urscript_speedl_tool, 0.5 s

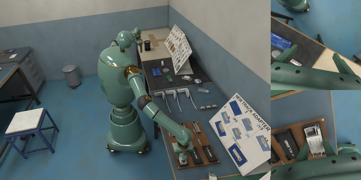R 194 1016 576, 0 100 -1, -99 0 -10, 39. L -40 841 1809, 0 100 0, -40 1 92, 110. Base. Camera 1055, -6 62 78, 100 10 0

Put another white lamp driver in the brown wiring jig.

speedl(in_tool([-0.001, -0.001, -0.020, 0.00, -0.01, 0.00]), a=5) # right
rq_move(78) # right
speedl(in_tool([0.000, 0.000, 0.000, 0.00, 0.00, 0.00]), a=5) # left
rq_move(0) # left
set_base([0.000, 0.000, 0.000])
